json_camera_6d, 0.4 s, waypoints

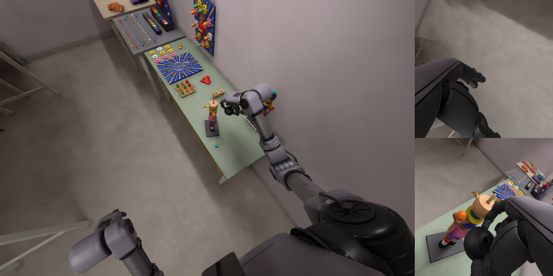R 122 -152 762, -1 40 92, -75 -61 26, 31, tips 15 15 114, 23 77 114, 5 45 63, -12 43 56, -28 40 51. L -345 371 558, -8 76 64, 42 61 -67, 96, tips 15 12 123, 26 -105 124, 5 -106 125, -16 -106 122, -40 -102 103. Base. Head -28 66. Camera 935, 0 -41 -91
{"right": {"position": [0.122, -0.152, 0.762], "rotation": [-0.661, 0.684, -0.308, -0.750, -0.609, 0.257], "gripper": 0.031, "thumb": [0.015, 0.015, 0.114], "index": [0.023, 0.077, 0.114], "middle": [0.005, 0.045, 0.063], "ring": [-0.012, 0.043, 0.056], "little": [-0.028, 0.040, 0.051]}, "left": {"position": [-0.345, 0.371, 0.558], "rotation": [0.902, -0.217, 0.374, 0.424, 0.611, -0.669], "gripper": 0.096, "thumb": [0.015, 0.012, 0.123], "index": [0.026, -0.105, 0.124], "middle": [0.005, -0.106, 0.125], "ring": [-0.016, -0.106, 0.122], "little": [-0.040, -0.102, 0.103]}, "base": [0.000, 0.000, 0.000], "head": [-0.487, 1.150]}

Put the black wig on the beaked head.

{"right": {"position": [0.060, -0.208, 0.733], "rotation": [-0.435, 0.820, -0.373, -0.901, -0.400, 0.170], "gripper": 0.016, "thumb": [0.016, 0.019, 0.114], "index": [0.023, 0.074, 0.114], "middle": [0.005, 0.045, 0.063], "ring": [-0.012, 0.042, 0.056], "little": [-0.027, 0.039, 0.051]}, "left": {"position": [-0.345, 0.371, 0.558], "rotation": [0.902, -0.217, 0.373, 0.424, 0.611, -0.669], "gripper": 0.096, "thumb": [0.015, 0.012, 0.123], "index": [0.026, -0.105, 0.124], "middle": [0.005, -0.106, 0.125], "ring": [-0.016, -0.106, 0.122], "little": [-0.040, -0.102, 0.103]}, "base": [0.000, 0.000, 0.000], "head": [-0.487, 1.150]}
